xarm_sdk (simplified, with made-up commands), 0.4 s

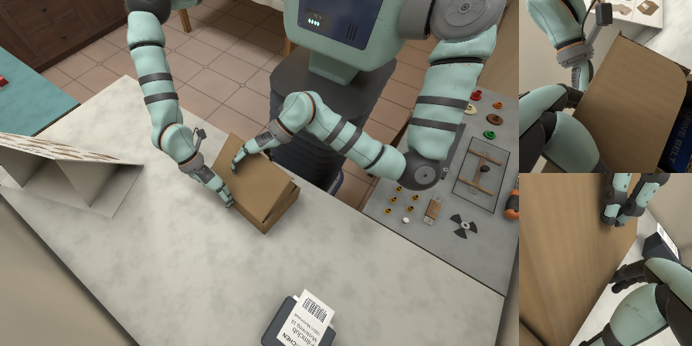R 506 -61 65, 5 -1 -100, 5 100 0, 81, tips 12 -9 104, 18 90 104, 3 88 105. L 400 -14 122, 26 -3 -97, -82 52 -24, 81, tips 15 20 98, 18 -91 103, 4 -91 104. Base. Camera 660 217 684, -39 -31 -87, -59 80 -2
right.set_servo_cartesian([506.1, -60.7, 64.7, -179.8, 2.9, 176.9])
right.set_gripper_position(850)
right.move_thumb(12.4, -8.9, 103.8)
right.move_index(18.3, 90.3, 103.7)
right.move_middle(3.3, 87.8, 105.5)
left.set_servo_cartesian([400.1, -14.2, 122.4, -166.3, 6.5, -120.4])
left.set_gripper_position(850)
left.move_thumb(14.6, 20.0, 98.1)
left.move_index(17.7, -91.0, 103.2)
left.move_middle(3.6, -90.8, 104.3)
base.move(0.0, 0.0, 0.0)

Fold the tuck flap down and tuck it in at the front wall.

right.set_servo_cartesian([505.7, -60.2, 65.2, -179.9, 2.9, 177.1])
right.move_thumb(12.5, -9.5, 103.7)
right.move_index(18.5, 90.0, 103.4)
right.move_middle(3.4, 88.0, 105.5)
left.set_servo_cartesian([392.8, -11.8, 115.0, -163.3, 7.8, -120.4])
left.set_gripper_position(791)
left.move_thumb(13.3, 10.8, 101.7)
left.move_index(17.6, -86.2, 105.2)
left.move_middle(3.6, -91.2, 103.5)
